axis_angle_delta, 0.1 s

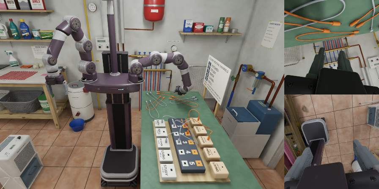R 284 -323 319, 0 0 -100, 0 -100 0, 94. L -138 571 110, -76 -21 -61, -3 -93 36, 32. Base. Camera 1214 227 823, -88 1 -48, 0 100 1

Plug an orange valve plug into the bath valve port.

right position: 0.0 0.0 0.0
left position: -0.3 -0.1 -0.7; rotation: 0.34 0.19 0.92 15.8
base: 0.0 0.0 0.0
